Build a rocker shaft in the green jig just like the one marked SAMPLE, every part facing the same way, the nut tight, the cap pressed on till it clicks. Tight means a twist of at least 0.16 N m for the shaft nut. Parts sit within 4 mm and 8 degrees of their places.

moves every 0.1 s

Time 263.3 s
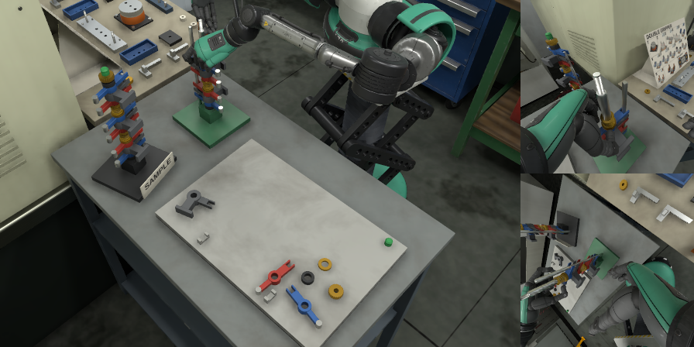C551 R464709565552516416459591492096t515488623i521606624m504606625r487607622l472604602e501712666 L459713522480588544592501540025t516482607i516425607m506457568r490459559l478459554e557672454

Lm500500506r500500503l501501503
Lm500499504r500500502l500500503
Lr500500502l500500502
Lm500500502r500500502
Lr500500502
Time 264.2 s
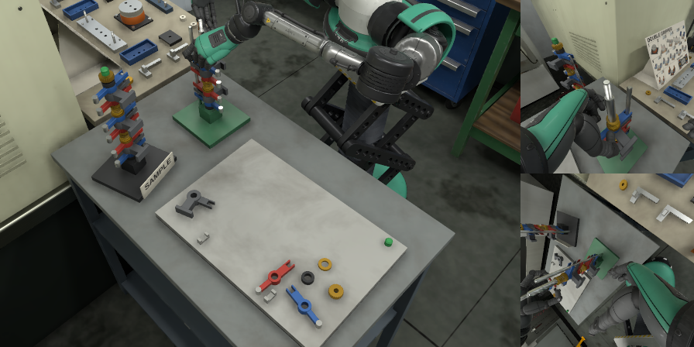C551 R464709565552516416459591492096t515488623i521606624m504606625r487607622l472604602e501712666 L461708518480588544592501540027t516482607i516424607m506457574r490459565l479460559e561670453

L520486461500498500500r500501501
L524496455500494500500
L526506453500489500500e539507482
L527514454500484499500e539507485
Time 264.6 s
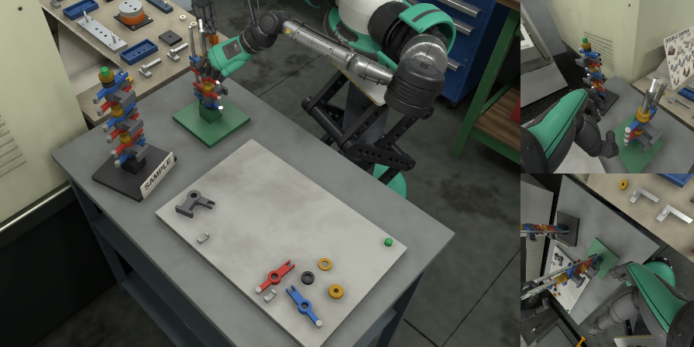C551 R464709565552516416459591492096t515488623i521606624m504606625r487607622l472604602e501712666 L470705500476588542588501548027t516482607i516424607m506457574r490460566l478461560e575673445

L529520455500481499500e538510487
L529523456499480499500e536515488
L529522456499480500500e535514491
Re499503499 L529523455500480499500e534515493
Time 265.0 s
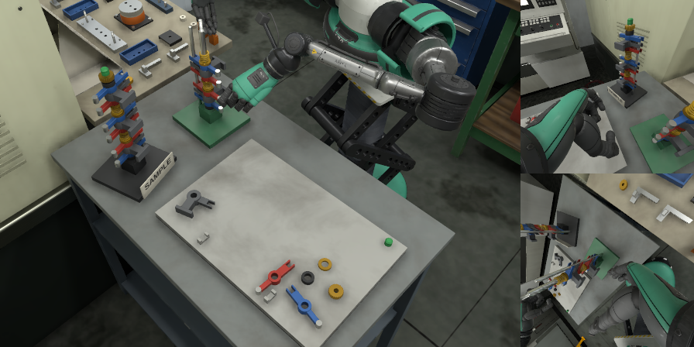C551 R464709565552516416459591492096t515488623i521606624m504606625r487607622l472604602e501712666 L482714481465588533571501570027t516482607i516424607m506457574r490460566l478461560e591678440

L529522455500480499500e532515496
L528523455499480499500e530517497
L527521456499480499500e528515499
L528522456499479499500
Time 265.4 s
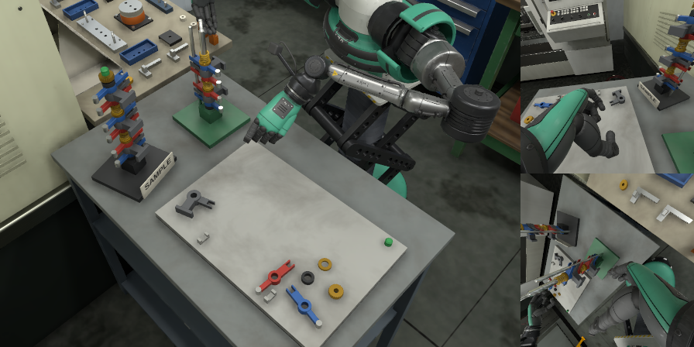C551 R464709565552516416459591492096t515488623i521606624m504606625r487607622l472604602e501712666 L493723462458588522548501588027t516482607i516424607m506457574r490460566l478461560e605685439

L529523456499479499500
L528522455499479499500
L528522455499480499500
L528522455499480500500
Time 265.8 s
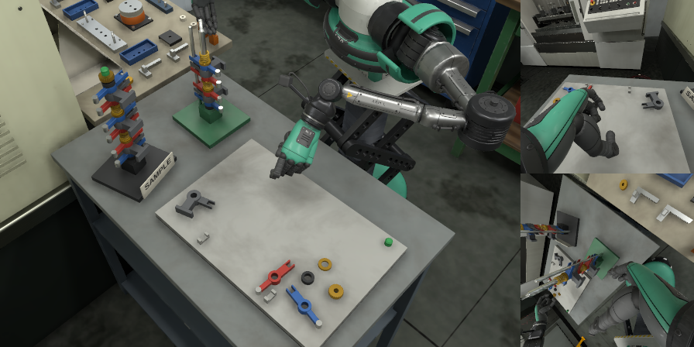C551 R464709565552516416459591492096t515488623i521606624m504606625r487607622l472604602e501713666 L505732442454588509520501598027t516482607i516424607m506457574r490460566l478461560e615692440

L528522456500480500500
L528522456500479499500
L527522456499479499500
L527522456499480499500
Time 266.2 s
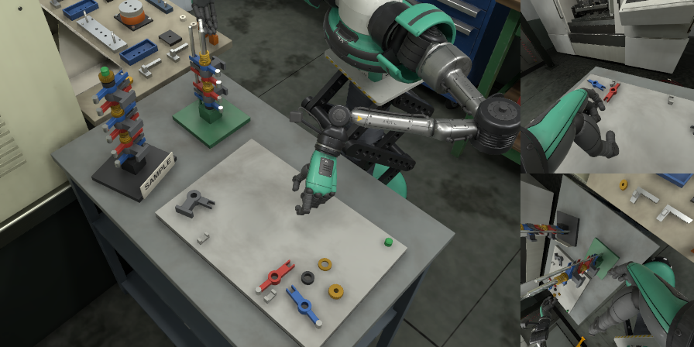C551 R464709565552516416459591492096t515488623i521606624m504606625r487607622l472604602e501712666 L517741423453588495491501600027t516482607i516424607m506457574r490460566l478461560e622697442

L527522455499480499500
L527522455499480500500
L524520461499482500500
L520515469499485500500
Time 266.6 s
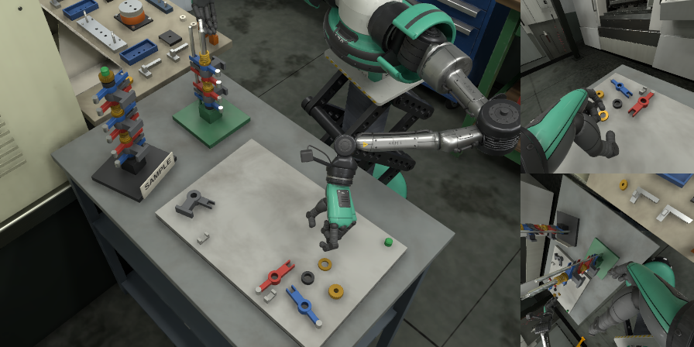C551 R464709565552516416459591492096t515488623i521606624m504606625r487607622l472604602e501712666 L528751405457588482464502593027t516482607i516424607m506457574r490460566l478461560e624699442

L512509480500490500500
L505503491
hold
hold
hold
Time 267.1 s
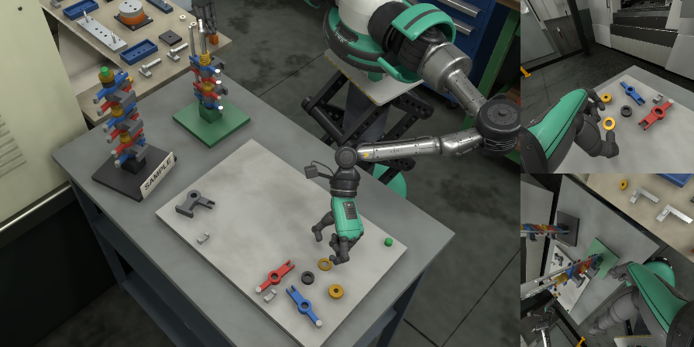C551 R464709565552516416459591492096t515488623i521606624m504606625r487607622l472604602e501712666 L531753399458588478456502590027t516482607i516424607m506457574r490460566l478461560e624699442

hold
L500500500
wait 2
L502508496
L504517492
L504521492
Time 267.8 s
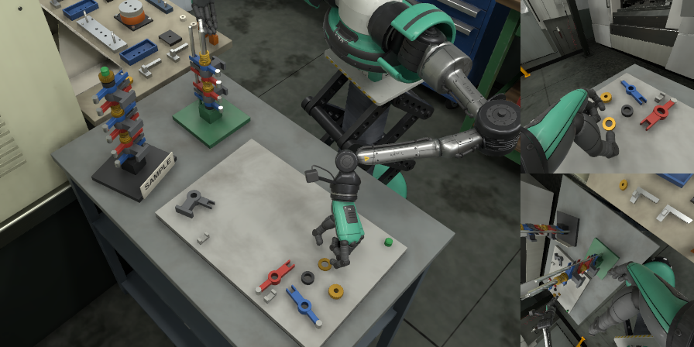C551 R464709565552516416459591492096t515488623i521606624m504606625r487607622l472604602e501712666 L532756398459588478456502590027t516482607i516424607m506457574r490460566l478461560e624699442

L503520495
L502518498
L500515500
L500508500
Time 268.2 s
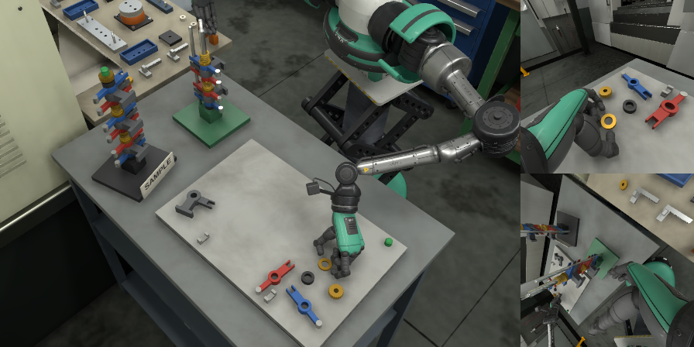C551 R464709565552516416459591492096t515488623i521606624m504606625r487607622l472604602e501712666 L532764396459588478456502590027t516482607i516424607m506457574r490460566l478461560e622700442

L500503500
hold
Lt500499500
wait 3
Lt500495500i500505500
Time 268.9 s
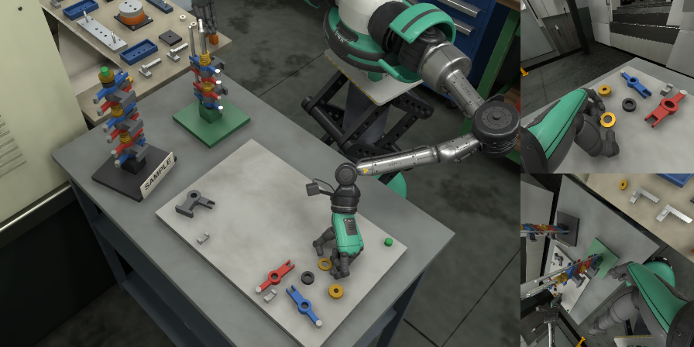C551 R464709565552516416459591492096t515488623i521606624m504606625r487607622l472604602e501712666 L532765397458588478456502590026t516481606i516425607m506457574r490460566l478461560e622700442

hold
Li500505500
Li500505500
Lt500498500i501505500
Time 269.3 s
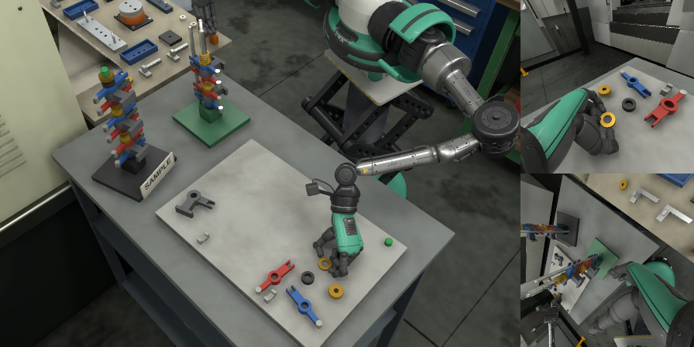C551 R464709565552516416459591492096t515488623i521606624m504606625r487607622l472604602e501712666 L532765397458588478456502590019t517478606i517431608m506457574r490460566l478461560e622700442

Lt499500500i501505500
Lt499503500i500505500
Li500505500
Lt500497500i500501499
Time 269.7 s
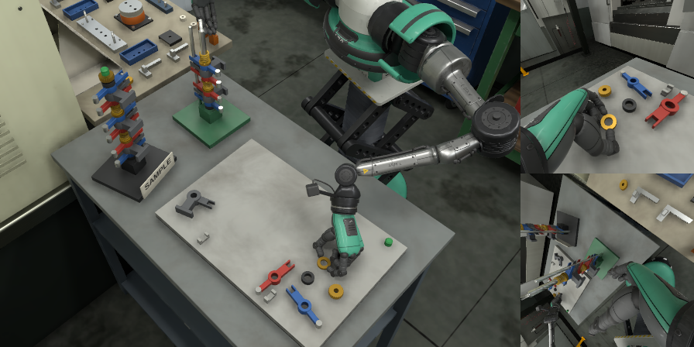C551 R464709565552516416459591492096t515488623i521606624m504606625r487607622l472604602e501712666 L532765396458588478456502590018t517480606i518436608m506457574r490460566l478461560e622700442

Lt500494500i501502499m500500498r500500498l501499498
Lm500500497r500500497
Li501504499m500500497l501500498
Li500506498m500500497r500499498l500500498
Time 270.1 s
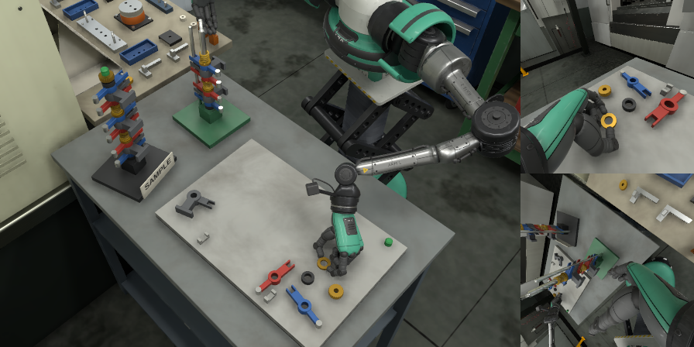C551 R464709565552516416459591492096t515488623i521606624m504606625r487607622l472604602e501712666 L532765397458588478456502590016t518476607i518434608m506457571r490460563l479461557e622700442

Lt499496498m500500497r500499498l500500498
Li501507497m500500497r500499497
Lt499495497i501508496l500499498
L501495499t499494497m500499498r500499497
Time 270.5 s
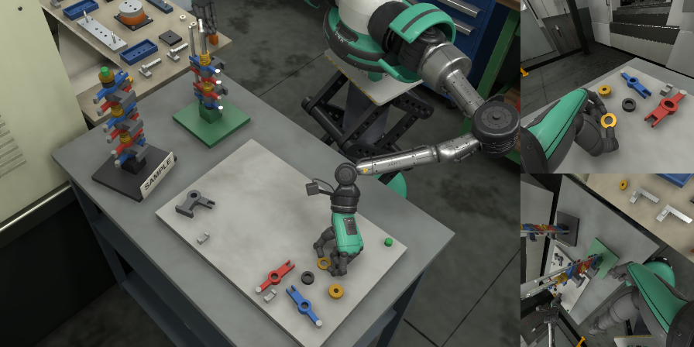C551 R464709565552516416459591492096t515488623i521606624m504606625r487607622l472604602e501712666 L532765397458588478456502590015t518476607i517434608m506457568r490459561l479460555e622700442

L501484499
L498472503500502500500t500492497i502511496m500499498r500499498l500499498
L493465512500506500500t500495498i501508497m500500497r500499498
L488463522500510500500t500496498m500500497r500499498l500499498
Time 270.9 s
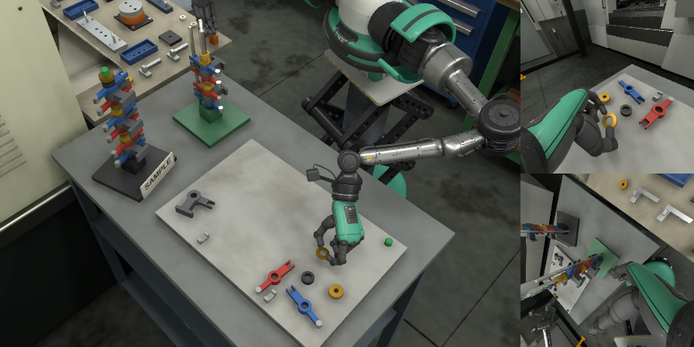C551 R464709565552516416459591492096t515488623i521606624m504606625r487607622l472604602e501712666 L531753400457588480461502592015t517475607i517434608m506456565r490458558l478459553e625699443

L483466532500515500500i501507497r499499498l500499498
L479468537500518500500t500495497i501508496
L478469539500519500500t500494497i502509496m500499499
L478468540500519500500t500493496i502510495
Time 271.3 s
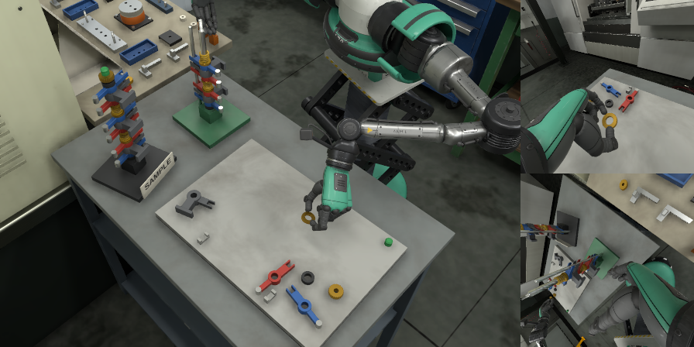C551 R464709565552516416459591492096t515488623i521606624m504606625r487607622l472604602e501712666 L522740416454588491485502599016t517475607i517434608m506455563r489457556l478458551e626698443

L478468540501519500500t500492496i502511495
L478468539501519500500t500491495i502512494
L478468539501519500500t500490495i502513494
L478468540500520500500i502512494
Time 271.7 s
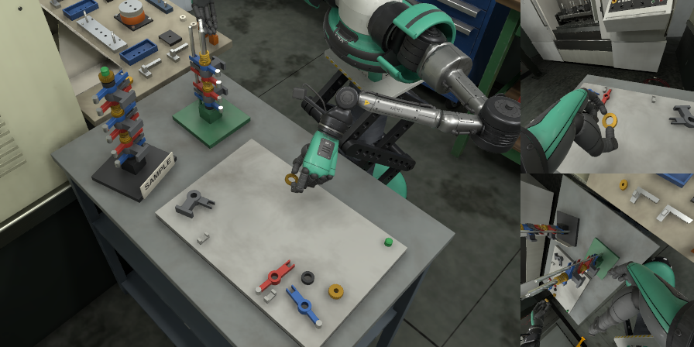C551 R464709565552516416459591492096t515488623i521606624m504606625r487607622l472604602e501712666 L513726433454589504513502599016t517475607i517434609m506455563r489457556l478458551e623696442

Re500501500 L477467539500519500500e485487495
L477468539501519500500e483485495
L477467539501519501500e481484496
L478469539501519501500e479485497
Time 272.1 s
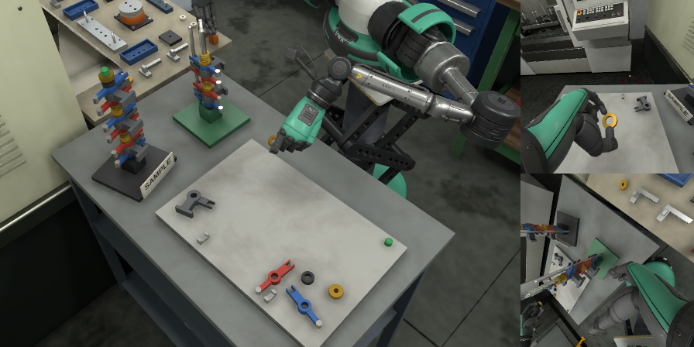C551 R464709565552516416459591492096t515488623i521606624m504606625r487607622l472604602e501713666 L503713450456588517539502592016t517475607i517434609m506455563r489457556l478458551e616690440

L478468539500519500500e477483497
L477468539500519500500e476481498
L477467539501519501500e472482500
L477468540501519501500e472482501
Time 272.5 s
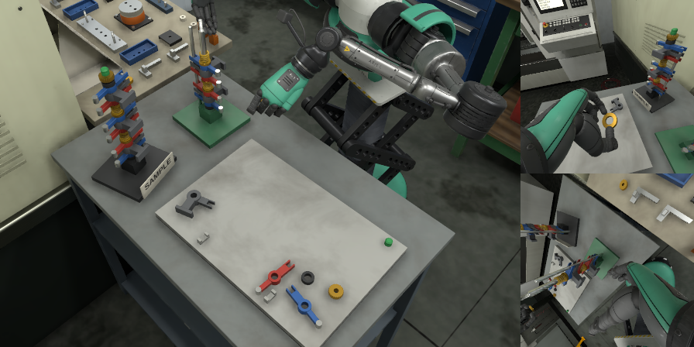C551 R464709565552516416459591492096t515488623i521606624m504606625r487607622l472604602e501713666 L494700467463588528563501578016t517475607i517434609m506455563r489457556l478458551e605683439

L477468540501519500500e470480503
L477467539500519500500t500492496i502511496r500500499
L477468539500519501500t500491495i502512495
L476471540501518501500t500490495i502513494
